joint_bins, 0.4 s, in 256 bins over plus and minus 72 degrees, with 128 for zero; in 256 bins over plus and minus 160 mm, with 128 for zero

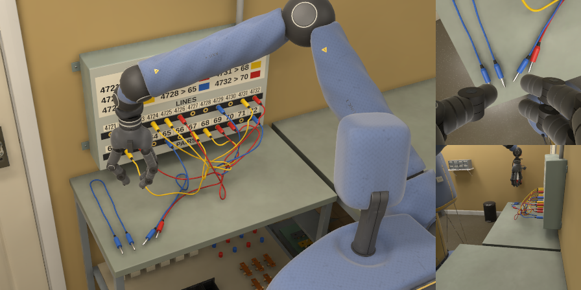R joints 131 -3 -129 89 -48 44 -60, 761 165 210, -4 1 -100, -44 -90 1, 24, tips 0 -24 176, 15 22 178, -15 23 178. Torso joints 596. Base. Camera -484 616 1312, 69 -40 -60, -48 -88 3

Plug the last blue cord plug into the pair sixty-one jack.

118 122 128 127 130 119 104 40 128 128 128 128 128 128 128 128 128 129 128 128 128
